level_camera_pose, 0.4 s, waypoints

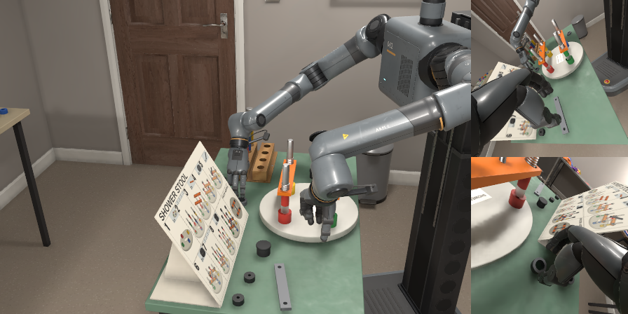R -1 854 1417, 0 100 0, -19 0 -98, 54, tips 16 11 123, 27 82 125, 6 82 125, -13 40 67. L 182 684 951, 0 100 -1, 16 -1 -99, 51, tips 17 -13 124, 27 -80 125, 6 -80 124, -13 -40 67. Base. Camera 916, -1 46 89, 100 3 0
R500714604500600500481500402054t500500500i500500500m500500500r500500500 L546671488500600499516499401051t500500500i500500500m500500500r500500500 B500500500

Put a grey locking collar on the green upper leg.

R500724604500600500481500402055r500500499 Lr500500499
